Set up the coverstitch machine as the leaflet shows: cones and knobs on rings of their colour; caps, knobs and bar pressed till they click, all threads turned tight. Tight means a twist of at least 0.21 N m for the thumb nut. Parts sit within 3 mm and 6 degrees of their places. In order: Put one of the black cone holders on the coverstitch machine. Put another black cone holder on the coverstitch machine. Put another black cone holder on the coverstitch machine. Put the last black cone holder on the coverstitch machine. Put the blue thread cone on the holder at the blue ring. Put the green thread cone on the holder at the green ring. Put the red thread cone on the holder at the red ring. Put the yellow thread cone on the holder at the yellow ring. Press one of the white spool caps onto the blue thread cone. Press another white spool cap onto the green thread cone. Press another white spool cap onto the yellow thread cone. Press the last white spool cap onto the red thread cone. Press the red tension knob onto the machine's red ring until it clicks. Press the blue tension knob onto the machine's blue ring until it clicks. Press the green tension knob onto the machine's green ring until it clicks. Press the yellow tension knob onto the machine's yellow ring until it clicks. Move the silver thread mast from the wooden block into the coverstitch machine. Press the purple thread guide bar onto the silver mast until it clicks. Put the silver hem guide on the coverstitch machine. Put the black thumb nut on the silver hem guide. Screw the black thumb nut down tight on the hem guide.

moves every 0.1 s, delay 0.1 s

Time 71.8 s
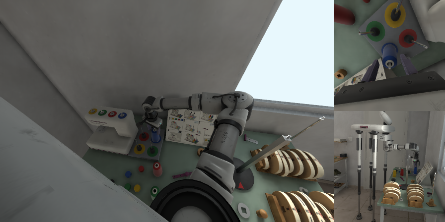C546 R479647351501600500415501553060e559563319 E529546

R478472473
R478476473499500500500
R484483479499501500500
R490489487
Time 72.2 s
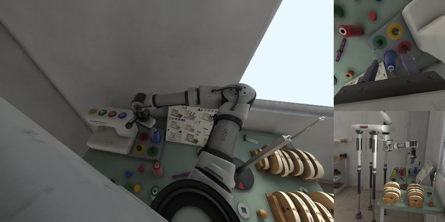C546 R470636340501600500415501553063e555556320 E529546

R495495494
R498499498
hold
hold
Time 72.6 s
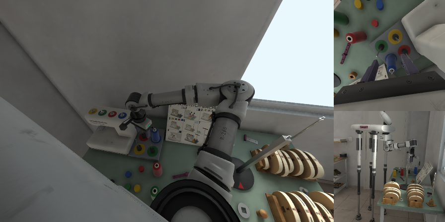C546 R468634337501600500415501553063e554556320 E529546

B500498500
B500494500
B500487500
B501481499
B501475499
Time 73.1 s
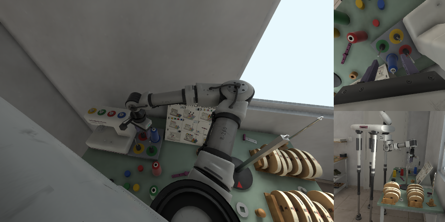C546 R468634337501600500415501553063e554556320 E529546

B501469499
B500465500
B500463499
B501461499
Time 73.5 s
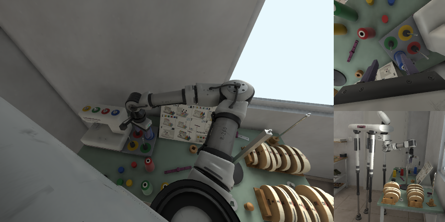C546 R468634338501600500415501553063e556556319 E529546

B501460499
B501460499
B501461499
B501464499
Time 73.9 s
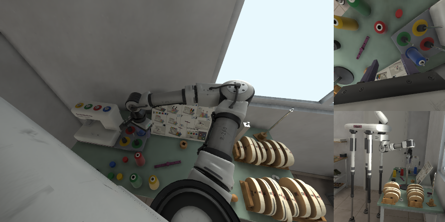C546 R468634338501600500415501553063e556556319 E529546

B500468499
B500473499
B500478500
B501484500
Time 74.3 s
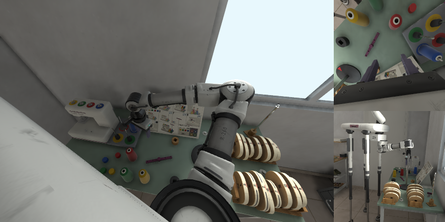C546 R468634338501600500415501553063e555556320 E529546

B501491500
hold
hold
hold
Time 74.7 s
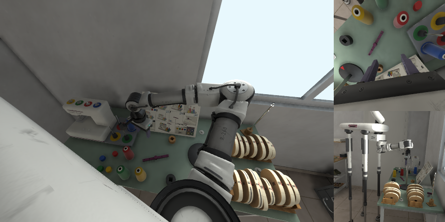C546 R468634338501600500415501553063e554556320 E529546

hold
hold
hold
R493503490
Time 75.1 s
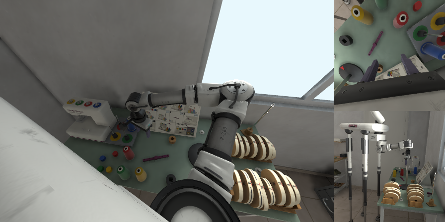C546 R468634338501600500415501553063e554556320 E529546

R486506480
R480510470
R476512464
R473512461
